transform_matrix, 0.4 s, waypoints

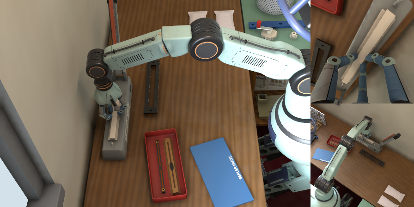R 620 71 83, -5 1 -100, 100 6 -5, 21, tips 0 -21 147, 14 10 145, -14 10 145. Base. Camera 287 1017 1317, 12 -62 -77, -99 -9 -8
matrix: -0.056 0.997 -0.048 0.620 0.998 0.056 0.007 0.071 0.009 -0.048 -0.999 0.083; gripper: 0.021; thumb: 0.000 -0.021 0.147; index: 0.014 0.010 0.145; middle: -0.014 0.010 0.145
base: 0.000 0.000 0.000

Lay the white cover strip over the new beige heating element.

matrix: -0.056 0.997 -0.047 0.620 0.998 0.056 0.007 0.071 0.009 -0.047 -0.999 0.076; gripper: 0.006; thumb: 0.000 -0.014 0.145; index: 0.010 0.006 0.143; middle: -0.010 0.006 0.144
